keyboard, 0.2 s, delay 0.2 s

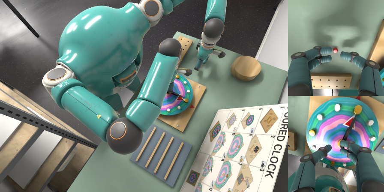R 45 665 360, 1 100 1, -16 1 -99, 21, tips 0 -20 146, 12 18 146, -12 18 146. L 213 727 499, -1 100 0, -54 0 -84, 19, tips 0 19 129, 12 -17 131, -12 -17 130. Base. Camera 1594, -9 90 42, 100 10 0

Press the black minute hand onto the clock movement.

R> a10 r22 s17 e2 z5 index 0 -3 -1 middle 0 -4 -2 L> x3 thumb 0 1 1 index 0 -2 2 middle 0 -1 1
